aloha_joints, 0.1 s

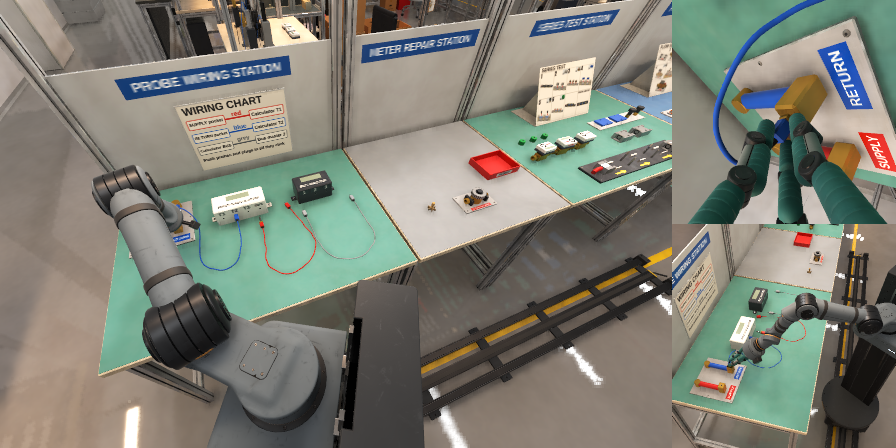R joints 14 32 67 86 3 -21 -83, 655 -482 89, 51 -50 -70, -50 50 -71, 18. Torso joints 881. Base. Camera -47 91 861, 9 -64 -77, -99 -15 0
[0.239, 0.554, 1.170, 1.494, 0.055, -0.360, -1.450, 0.14, 0.881, 0.000, 0.000, 0.000]

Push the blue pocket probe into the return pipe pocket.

[0.232, 0.562, 1.164, 1.510, 0.058, -0.387, -1.439, 0.25, 0.882, 0.000, 0.000, 0.000]
